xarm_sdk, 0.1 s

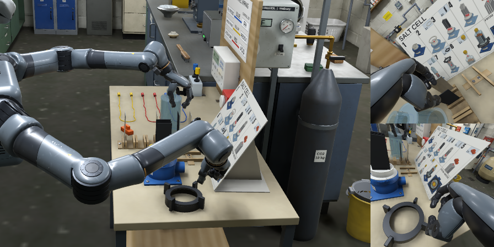R 640 -275 961, -21 30 -93, 82 57 0, 7, tips 17 30 107, 25 62 109, 6 44 75, -13 40 67. L 729 186 1025, -1 0 -100, -97 24 0, 24, tips 16 -26 124, 25 -67 125, 6 -67 124, -13 -40 66. Camera 24 -1535 1744, 36 84 -39, 93 -37 6
right.set_servo_cartesian([640.1, -275.5, 961.5, -179.7, -21.6, 124.7])
right.set_gripper_position(62)
right.move_thumb(16.8, 29.5, 107.3)
right.move_index(25.4, 62.5, 108.6)
right.move_middle(5.6, 43.6, 74.7)
right.move_ring(-13.1, 40.2, 66.5)
left.set_servo_cartesian([729.5, 185.7, 1025.1, 179.7, -0.1, -103.9])
left.set_gripper_position(212)
left.move_thumb(16.4, -26.5, 123.6)
left.move_index(25.3, -66.8, 124.5)
left.move_middle(5.6, -67.0, 124.5)
left.move_ring(-13.1, -40.3, 66.3)

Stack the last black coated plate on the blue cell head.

right.set_servo_cartesian([639.9, -275.3, 961.7, -179.8, -21.6, 124.7])
right.move_thumb(16.8, 29.0, 107.4)
right.move_index(25.4, 62.6, 108.6)
right.move_middle(5.6, 43.6, 74.9)
right.move_ring(-13.3, 40.2, 65.7)
left.set_servo_cartesian([729.9, 187.1, 1016.3, 179.8, 0.0, -103.2])
left.move_thumb(16.7, -27.1, 123.9)
left.move_index(25.4, -66.5, 124.5)
left.move_middle(5.6, -67.1, 124.4)
left.move_ring(-13.2, -40.3, 66.4)
